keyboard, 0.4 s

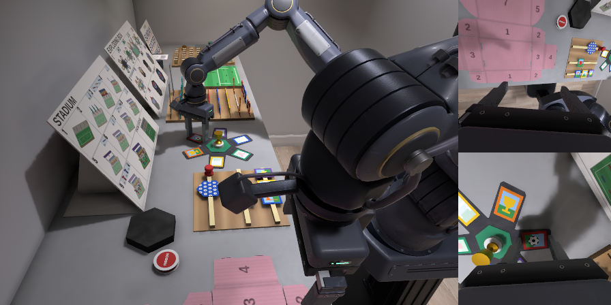R -99 553 905, 1 100 0, -85 0 53, 55. L 92 313 248, -1 97 26, -6 -26 96, 110. Base. Camera 567, 1 57 82, 100 -1 0

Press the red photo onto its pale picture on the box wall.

R> r6 w1 z10
